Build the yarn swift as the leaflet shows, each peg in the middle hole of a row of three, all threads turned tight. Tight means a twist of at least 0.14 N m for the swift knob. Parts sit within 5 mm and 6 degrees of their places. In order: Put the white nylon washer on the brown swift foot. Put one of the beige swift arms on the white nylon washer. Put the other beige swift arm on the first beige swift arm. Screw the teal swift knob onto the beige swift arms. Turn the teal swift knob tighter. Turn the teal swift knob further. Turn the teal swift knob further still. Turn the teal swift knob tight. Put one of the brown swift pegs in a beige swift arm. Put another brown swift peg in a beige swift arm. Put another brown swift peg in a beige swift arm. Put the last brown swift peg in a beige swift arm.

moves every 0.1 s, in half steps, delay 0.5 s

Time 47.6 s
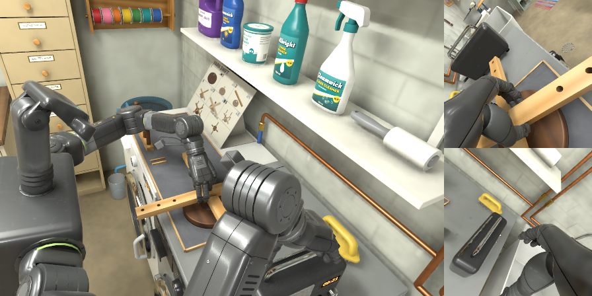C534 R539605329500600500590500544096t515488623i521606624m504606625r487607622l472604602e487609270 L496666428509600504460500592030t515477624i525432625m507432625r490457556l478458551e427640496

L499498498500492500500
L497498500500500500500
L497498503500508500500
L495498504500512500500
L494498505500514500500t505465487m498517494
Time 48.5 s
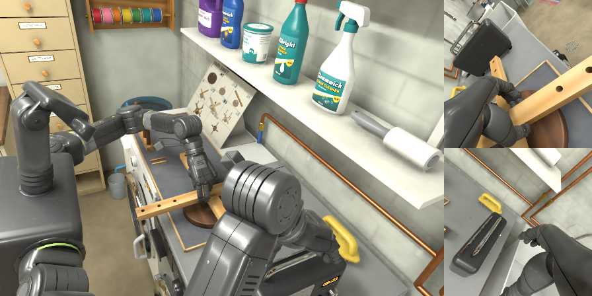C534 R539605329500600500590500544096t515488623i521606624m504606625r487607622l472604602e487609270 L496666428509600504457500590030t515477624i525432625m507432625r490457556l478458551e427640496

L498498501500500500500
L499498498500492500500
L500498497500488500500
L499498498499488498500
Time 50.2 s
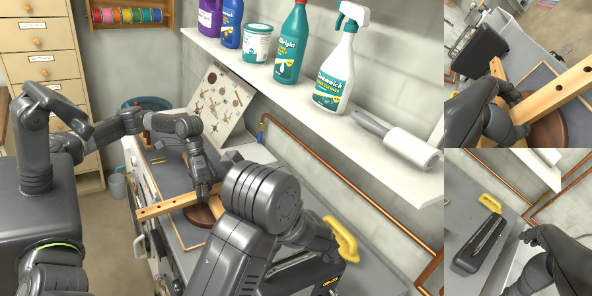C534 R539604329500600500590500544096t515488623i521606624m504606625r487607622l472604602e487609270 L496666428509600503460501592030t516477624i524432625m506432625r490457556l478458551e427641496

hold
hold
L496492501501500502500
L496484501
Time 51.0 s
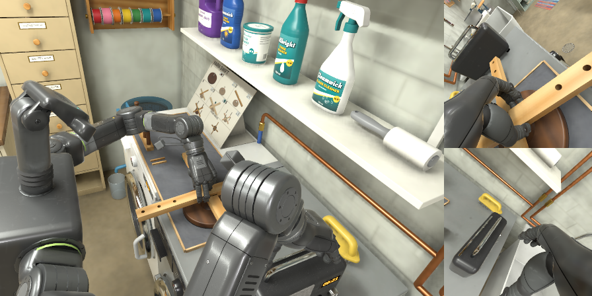C534 R539605329500600500590500544096t515488623i521606624m504606625r487607622l472604602e487609270 L496666428509599503460501592030t516477624i524432625m506432626r490457556l478458551e427641496

L497488500500500500500
hold
L497496503
hold
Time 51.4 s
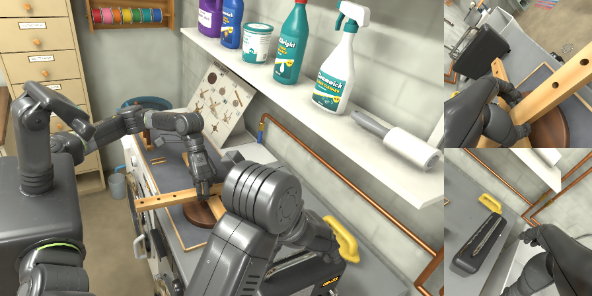C534 R539604329500600500590500544096t515488623i521606624m504606625r487607622l472604602e487609270 L496662428508600504460500592030t516477624i524432625m506432626r490457556l478458551e428638495

hold
L497496500500500497500
L497496500502500496500
L497496500502500493500
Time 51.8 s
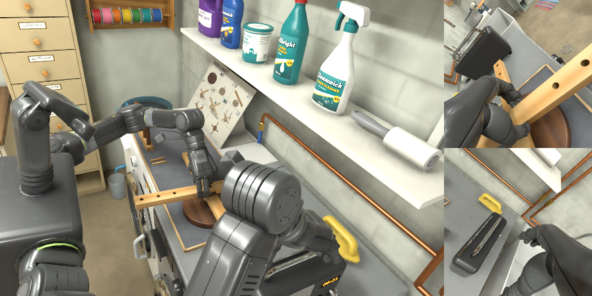C534 R539605329500600500590500544096t515488623i521606624m504606625r487607622l472604602e487609270 L496660428508600504460500592030t516477624i524432625m507432626r490457556l478458551e428638495

L496494501502498493500
L496496501500498494500
L498502501
L498508501500500497500
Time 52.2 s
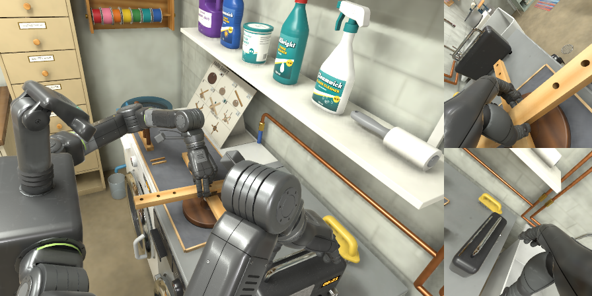C534 R539605329500600500590500544096t515488623i521606624m504606625r487607622l472604602e487609270 L496660428508600504460500592030t516477624i524432625m507432626r490457556l478458551e428638495

L498510501
L496510501
L496510501
L496510501
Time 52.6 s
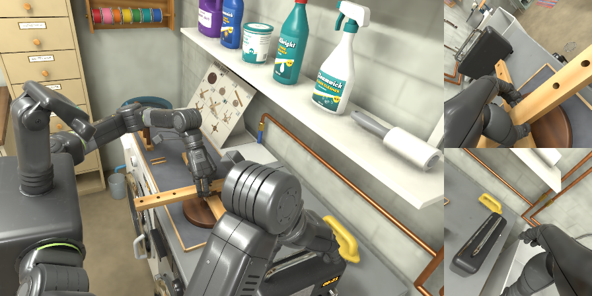C534 R539605329500600500590500544096t515488623i521606624m504606625r487607622l472604602e487609270 L496660428512599505459500591030t516477624i524432625m507432626r490457556l478458551e427638496

L497510500
L497510500
L498510501
L498510501
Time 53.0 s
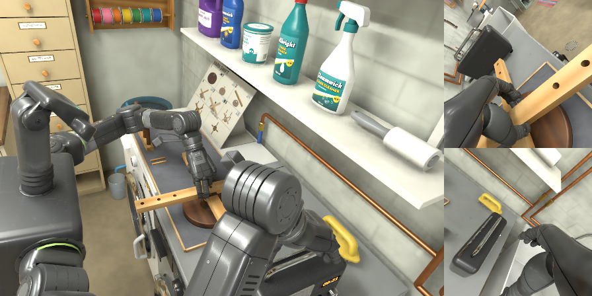C534 R539605329500600500590500544096t515488623i521606624m504606625r487607622l472604602e487609270 L496663428513599505459501591030t516477624i524432625m507432626r490457556l478458551e427639496

L497510500
L497510500
L496510501
L497506503
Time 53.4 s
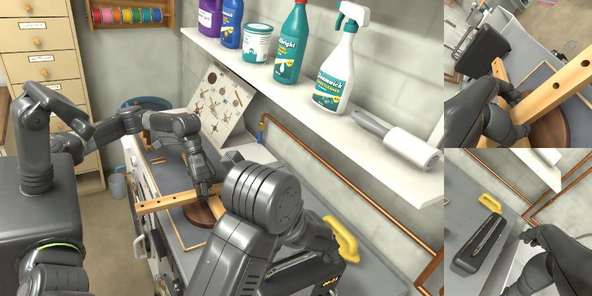C534 R539605329500600500590500544096t515488623i521606624m504606625r487607622l472604602e487609270 L496665428513599505459501591030t516477624i524432625m507432626r490457556l478458551e426641496

hold
hold
L498496501
hold
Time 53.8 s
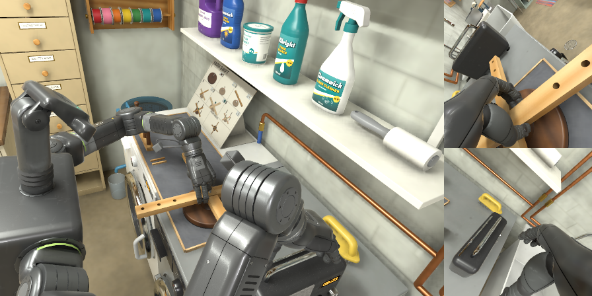C534 R539605329500600500590500544096t515488623i521606624m504606625r487607622l472604602e487609270 L496668428512599505459501591030t516477624i524432625m507432626r490457556l478458551e426642496

hold
hold
L497498500
hold
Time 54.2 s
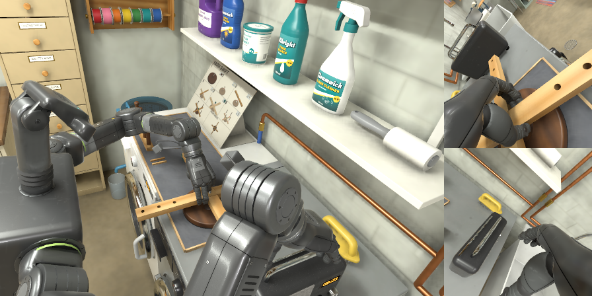C534 R539605329500600500590500544096t515488623i521606624m504606625r487607622l472604602e487609270 L496668428513599505459501591030t516476624i524432625m507432626r490457556l478458551e426642496

Lt501481495i499509498m499509496
Lt500499500i500501500m500501500
L498496501t500501500i500499500m500499500
Lt500501500i500498500m500498500
L497494503t500501500i500498500m500498500
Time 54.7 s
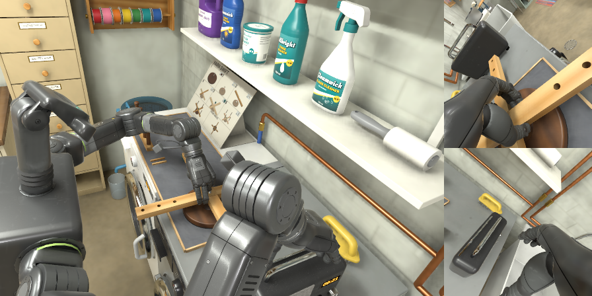C534 R539605329500600500590500544096t515488623i521606624m504606625r487607622l472604602e487609270 L496668428513599505459501591030t516477624i524432625m507432626r490457556l478458551e426642496

Lt500502500i500497500m500498500
L497486500t500507499i500492500m500492499r500500503l500500502
L497476500t500506500i500492500r500501504l500501503
L495462510498496501500i500495500r500502507l501502506
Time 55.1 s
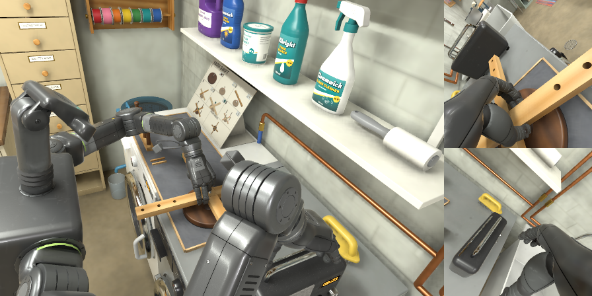C534 R539605329500600500590500544096t515488623i521606624m504606625r487607622l472604602e487609270 L496668428513599505459501591034t516479625i524430625m507430626r490457556l478458551e426642496

L491452526498486501500t500501500i500499500
L482454556497472503500t500499500r500500503l500500503
L475468586497458503500r500500502l500500502
L469486610494446502500r500500502l500500502
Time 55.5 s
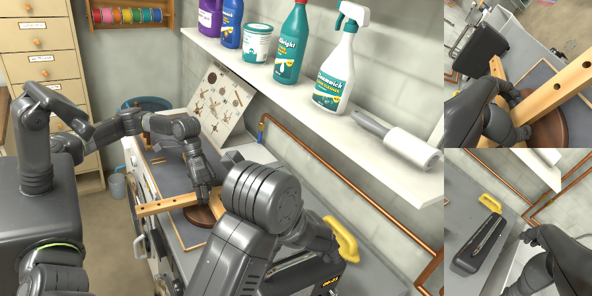C534 R539605329500600500590500544096t515488623i521606624m504606625r487607622l472604602e487609270 L496665428513599505459501591047t515484624i524423625m507423626r490458558l478459553e426641496

L467496620494442502500e404494536
L467500620493442504500r500500502e406494529
L467500620494440505500e406492524
L467500620494440505500
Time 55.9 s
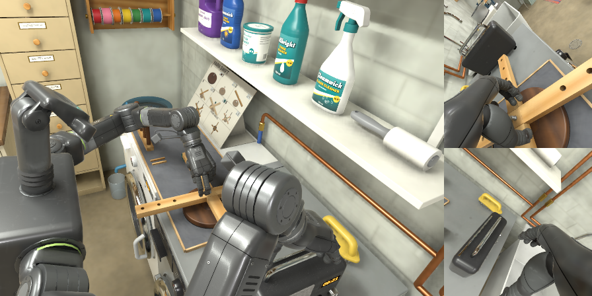C534 R539605329500600500590500544096t515488623i521606624m504606625r487607622l472604602e487609270 L494658438510599505445501583049t515485624i524422625m507421625r490459563l478460558e420638500

L467500620495440504500
L467502620495440504500
L467504620495440504500
L469518610495446504500
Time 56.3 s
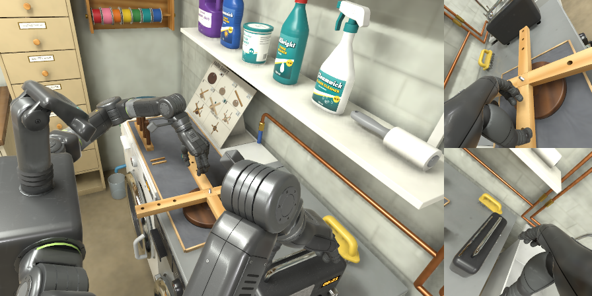C534 R539604329500600500590500544096t515488623i521606624m504606625r487607622l472604602e487609270 L488658458507600504420503560048t515485624i524422625m507421625r490459566l478460559e401637506

L473542593495454504500
L480556565497468503500
L489558533
L495544510
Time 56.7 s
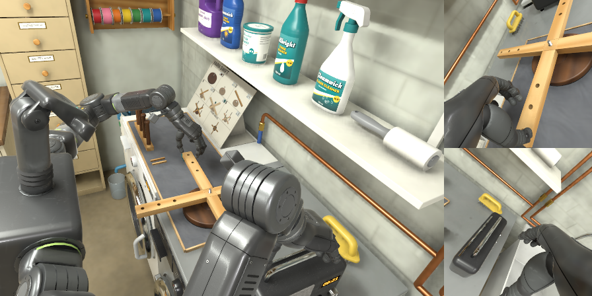C534 R539604329500600500590500544096t515488623i521606624m504606625r487607622l472604602e487609270 L482658481502600502403502523048t515485624i524422625m507421625r490459566l478460559e387637508

L499522498
L500504497502500499500
hold
L497498497
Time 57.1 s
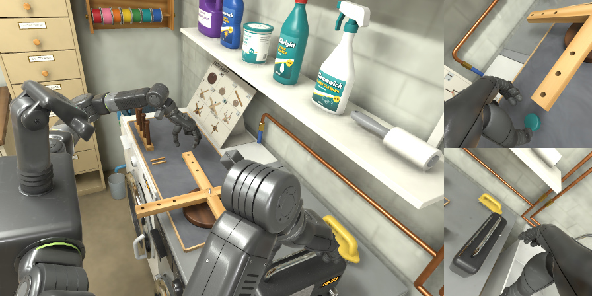C534 R539604329500600500590500544096t515488623i521606624m504606625r487607622l472604602e487609270 L478666498500600499400500495048t515485624i524422625m507421625r490459566l478460559e379639508

hold
L497500500
L498508501
L498520501
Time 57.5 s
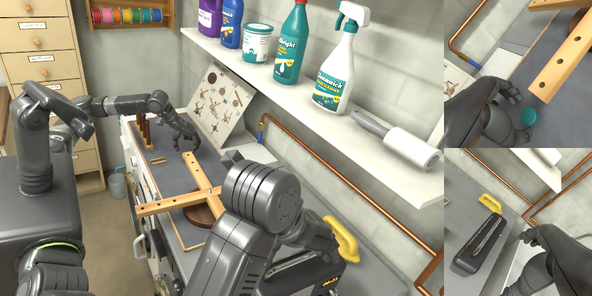C534 R539604329500600500590500544096t515488623i521606624m504606625r487607622l472604602e487609270 L478671498500600500400500495048t515485624i524422625m507421625r490459566l478460559e378640508

L499526498
L499526498
L497520500
L497516500
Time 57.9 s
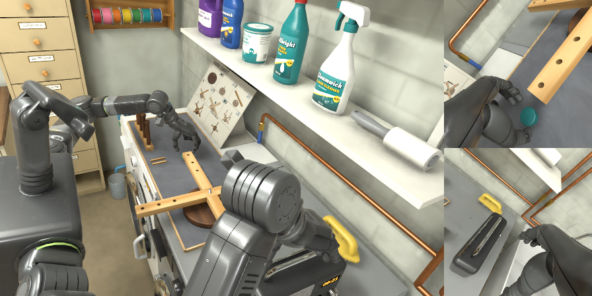C534 R539604329500600500590500544096t515488623i521606624m504606625r487607622l472604602e487609270 L478671498500600500400500495048t515485624i524422625m507421625r490459566l478460559e378640508

L497510500
hold
hold
hold
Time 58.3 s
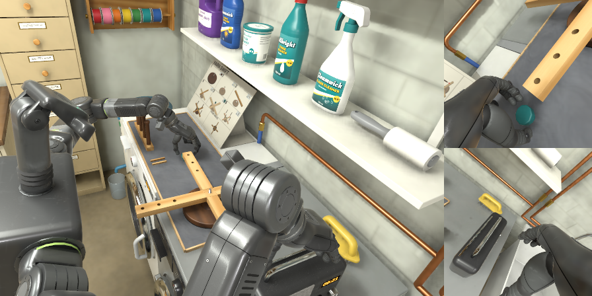C534 R539604329500600500590500544096t515488623i521606624m504606625r487607622l472604602e487609270 L478676498500600500400500495048t515485624i524422625m507421625r490459566l478460559e377641508

hold
hold
L500496497
hold
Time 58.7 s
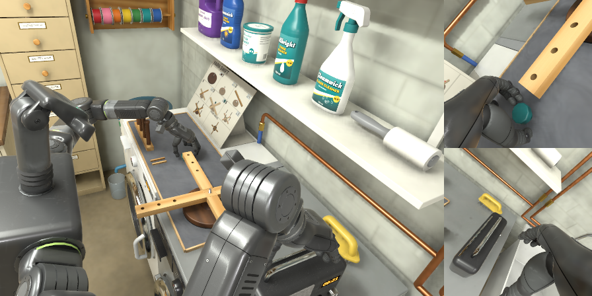C534 R539604329500600500590500544096t515488623i521606624m504606625r487607622l472604602e487609270 L478678498500600500400500495048t515485624i524422625m507421625r490459566l478460559e377642508

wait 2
Lt500497500i500503500m500503500
Lt500495500i500505500m500505500
Li500505500m500505500
Lt499496500i500505500m500505500
Lt499496500i500505500m500505500
Lt500496500i500505500m500505500
Lt500496500i500505500m500505500
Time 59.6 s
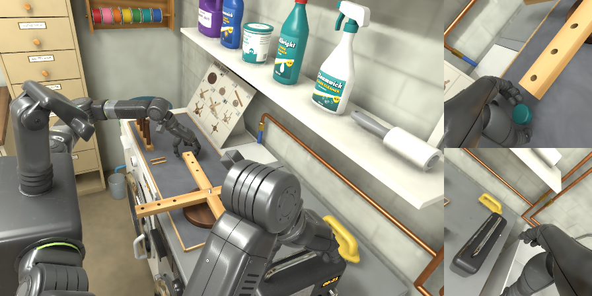C534 R539604329500600500590500544096t515488623i521606624m504606625r487607622l472604602e487609270 L478678498500600500400500495044t516482624i524424625m507424625r490459566l478460559e377642508

Lt500499500i499500500m500501500
Lt501490498i499504499m499504498r500500499
Lt502480495i499508498m499508497r500500497l501500498
Lt502473492i499512497m499512496
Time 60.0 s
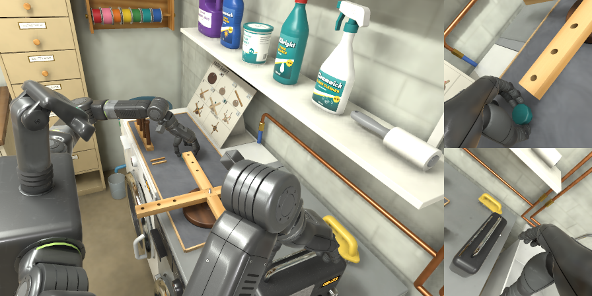C534 R539604329500600500590500544096t515488623i521606624m504606625r487607622l472604602e487609270 L478678498500600500400500495034t515478624i524430625m507429625r490459566l478460559e377642508

Lt502475493i499513497r500500497l501500497
Lt502475492i498514496m500513495r500500497
Ll500500498
Lr500500497l500500498
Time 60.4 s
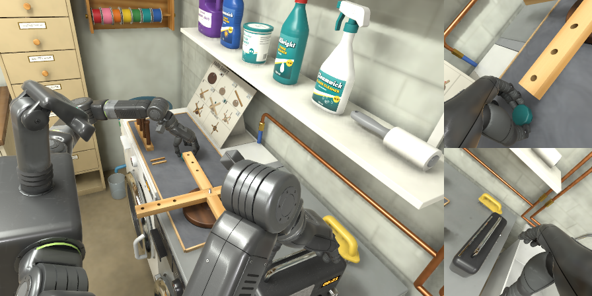C534 R539604329500600500590500544096t515488623i521606624m504606625r487607622l472604602e487609270 L478678498500600500400500495030t515476624i524431625m506431625r490459565l479460559e377642508

Ll500500498
L497492500e500490500
L497478500r500499497l500499498
L499460498
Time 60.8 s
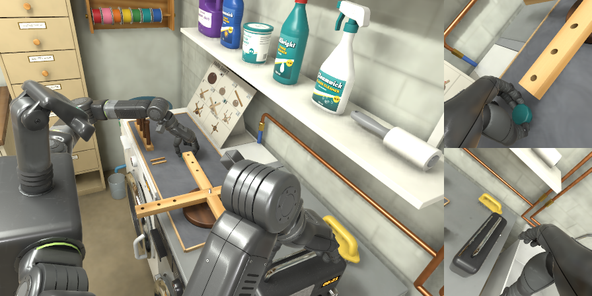C534 R539604329500600500590500544096t515488623i521606624m504606625r487607622l472604602e487609270 L478678498500600500400500495029t515475624i524432625m506432625r490459561l479460555e377642508

L499444498
L502426493500494500500t502475492r500499498l500499498
L505406482500484500500
L516410457500466503500
L526428429500444503500
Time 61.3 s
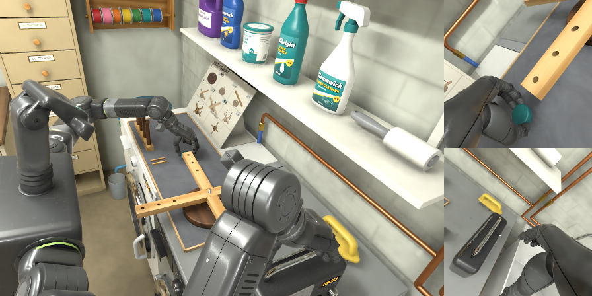C534 R539604329500600500590500544096t515488623i521606624m504606625r487607622l472604602e487609270 L478675498500600500400500495029t515475624i524432625m506432625r490459558l478459553e377640508

L536454407501426502500e605464493
L542474394502416499500e632460480
L542488391502412499500e648452463
L544494389500412500500e654430442
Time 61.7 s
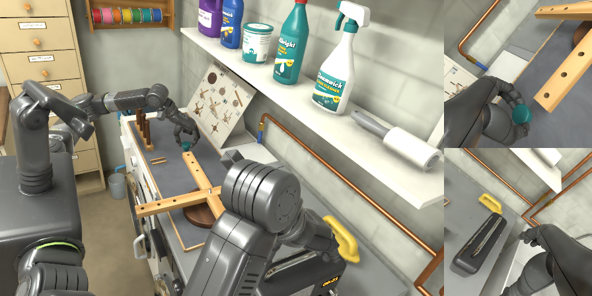C534 R539604329500600500590500544096t515488623i521606624m504606625r487607622l472604602e487609270 L479659495500600500401500484029t515475624i524432625m506432625r490458556l478458551e383636508

L544494389500410500500e651406418
L541494389501410502500e638392397
Re500500500 L541494392501410502500e623392376
L541494392502410499500e608400357
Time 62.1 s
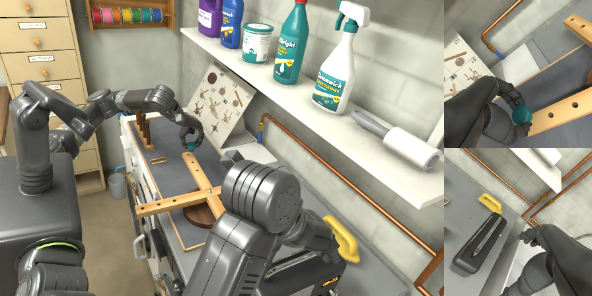C534 R539605329500600500590500544096t515488623i521606624m504606625r487607622l472604602e487609270 L487653476500600499423499436029t515475624i524432625m506432625r490458556l478458551e406629504

L539496399502414499500e590418351
L537496406500422500500e572438354
L529502427499438498500e552462380
L517510450499458498500e533478413
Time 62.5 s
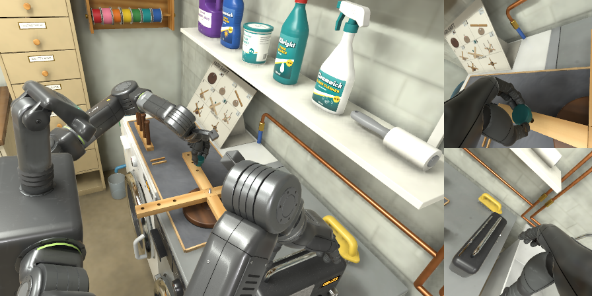C534 R539604329500600500590500544096t515488623i521606624m504606625r487607622l472604602e487609270 L496652454499600500472499404029t515475624i524432625m506432625r490458556l478458551e433610486

L509512474499476498500e516488449
hold
hold
hold
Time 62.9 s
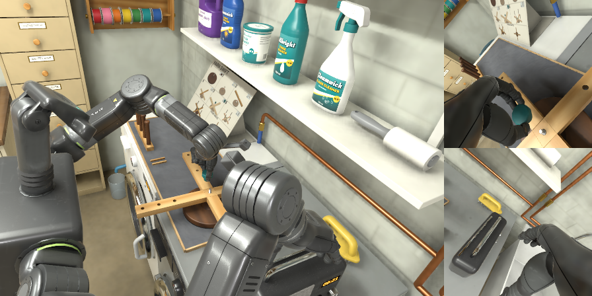C534 R539605329500600500590500544096t515488623i521606624m504606625r487607622l472604602e487609270 L504653434500600500528501404029t515475624i524432625m506432625r490458556l478458551e448597459

hold
L497498500t501475492m500512496r499499500
L496500498
L496502498e502496490
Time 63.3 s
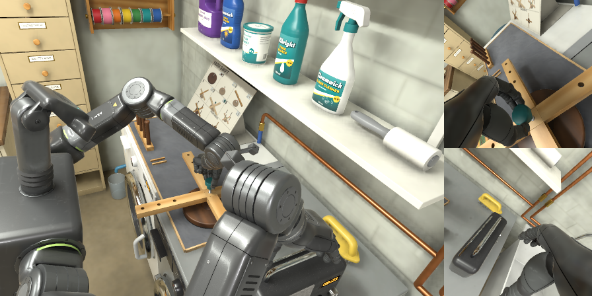C534 R539604329500600500590500544096t515488623i521606624m504606625r487607622l472604602e487609270 L505654432500600500535500406029t515475624i524432625m506432625r490458556l478458551e450595452

L497506500502500499500e501494489
L497508500
L497510500
L497512500
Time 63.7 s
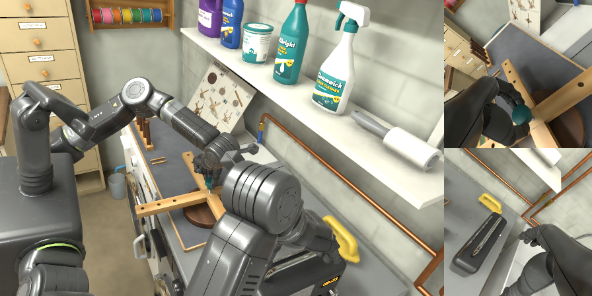C534 R539605329500600500590500544096t515488623i521606624m504606625r487607622l472604602e487609270 L504654432500600500534500406029t514475624i524432625m506431625r490457556l478458551e450595452

L498512501
L498498501
hold
hold
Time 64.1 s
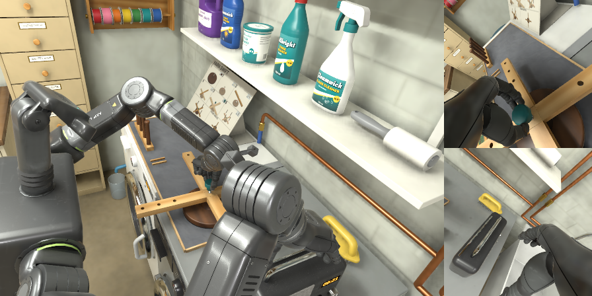C534 R539604329500600500590500544096t515488623i521606624m504606625r487607622l472604602e487609270 L504656432501600501535500406029t514475624i524432625m507431625r489457556l478458551e450595451

hold
hold
hold
L497492500
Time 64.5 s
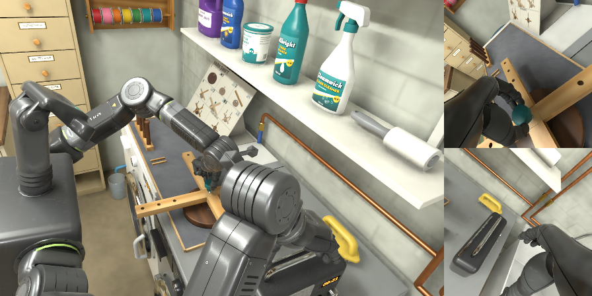C534 R539605329500600500590500544096t515488623i521606624m504606625r487607622l472604602e487609270 L505656432500600501534500406029t513476624i524432625m507431625r489457556l478458551e450595451

L497488500498500501500t504475492
L496488501
hold
L497496503
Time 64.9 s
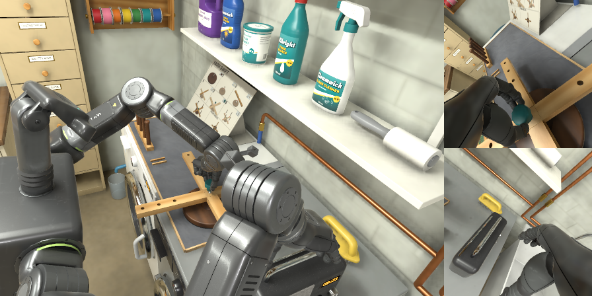C534 R539605329500600500590500544096t515488623i521606624m504606625r487607622l472604602e487609270 L505656432500600501534500406029t513476624i524432625m507431625r489457556l478458551e450595451

hold
hold
hold
hold
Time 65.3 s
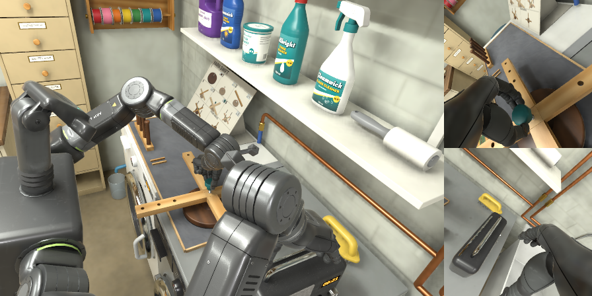C534 R539605329500600500590500544096t515488623i521606624m504606625r487607622l472604602e487609270 L504654432500600500534500406029t514476624i524432625m507431625r489457556l478458551e449594451

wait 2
L497500503
hold
L497504503
L497506503
L497510503
L496510501
L496510501
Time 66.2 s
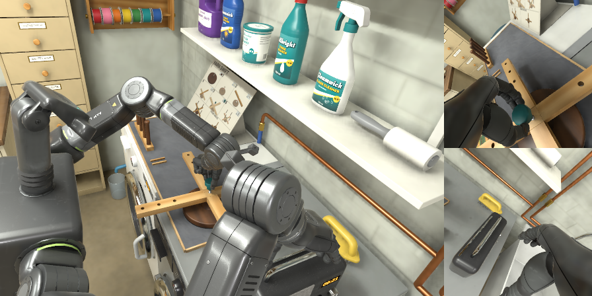C534 R539605329500600500590500544096t515488623i521606624m504606625r487607622l472604602e487609270 L504655432500600500534500406029t514476624i524432625m507431625r489457556l478458551e449594452

L497510500500498497500
L497508500
L497504500500500500500
hold
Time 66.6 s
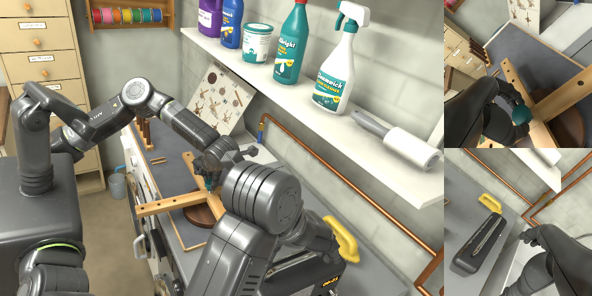C534 R539605329500600500590500544096t515488623i521606624m504606625r487607622l472604602e487609270 L504657432500600500534500406029t514476624i524432625m507431625r489457556l478458551e450595452

hold
L496502501500512500500e493486495
L496502501500526500500e485474495
L496502501500546500500
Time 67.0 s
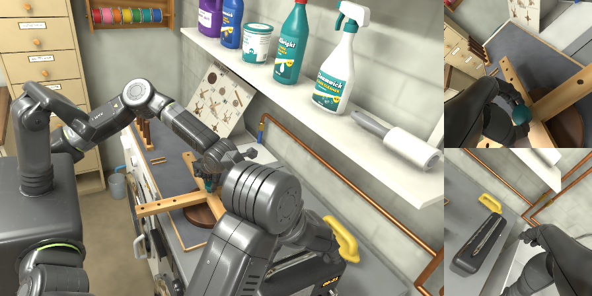C534 R539604329500600500590500544096t515488623i521606624m504606625r487607622l472604602e487609270 L505658432501600500535500406029t515476624i524432625m507432625r489457556l478458551e450596452

L496502501498564501500
L497502503498590501500
L497502503500608500500
L496502501499622498500
L496502501500624500500e437510595
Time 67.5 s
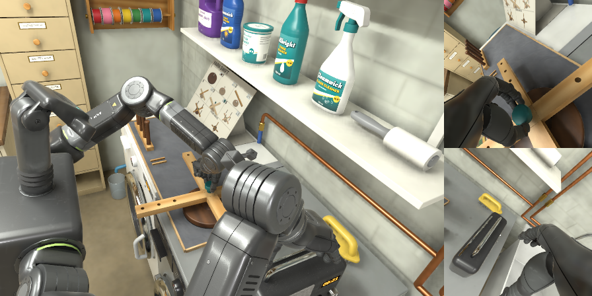C534 R539605329500600500590500544096t515488623i521606624m504606625r487607622l472604602e487609270 L504658432501600501525500403029t515476624i524432625m507432625r489457556l478458551e448592452

L496502501500624500500
L496502501500622500500e434538595
L496502501500620500500
L496502501500616500500
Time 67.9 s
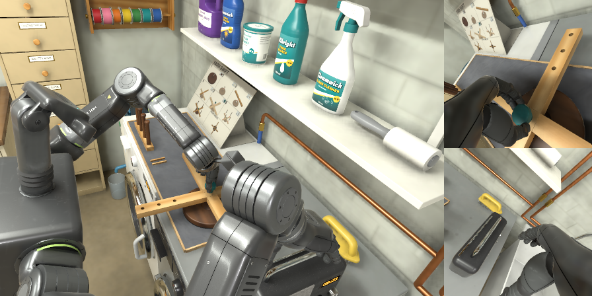C534 R539604329500600500590500544096t515488623i521606624m504606625r487607622l472604602e487609270 L504658432500600500465500406029t515476624i524432625m507432625r489457556l478458551e439591465

L496502501499608498500e462560560
L494502502497602500500
L496502501499598498500
L496502501500598500500e518600527
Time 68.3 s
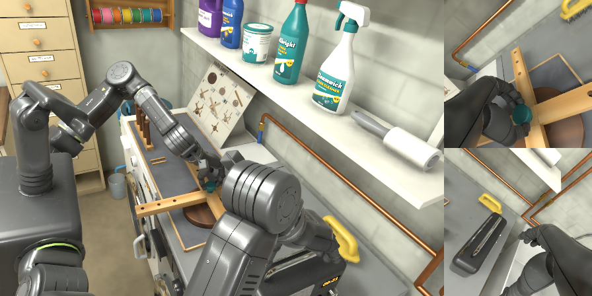C534 R539605329500600500590500544096t515488623i521606624m504606625r487607622l472604602e487609270 L505658433500600500408500462029t516476624i524432625m507432625r489457556l478458551e427597483

L496502501500600500500e539620514
L495502504498606501500e556618494
L495502504498616501500t501475493
L497502503498622501500
